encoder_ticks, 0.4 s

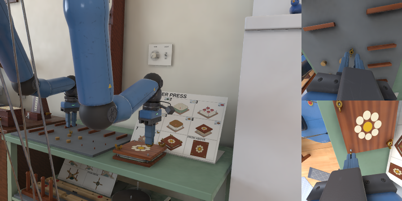R joints -2 3 106 0 -110 -90, 448 -205 839, 0 0 -100, 100 3 0, 2. L joints 14 23 72 0 -95 57, 563 336 802, 0 0 -100, 95 -33 0, 20. Torso joints 687. Base. Camera -360 -642 1105, 87 47 -12, 48 -87 5
2028,2085,3258,2046,799,1024,2,2207,2313,2870,2047,962,2696,20,687,0,0,2048

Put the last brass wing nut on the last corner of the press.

2029,2085,3258,2046,799,1024,0,2207,2316,2813,2047,1016,2707,20,687,0,0,2048
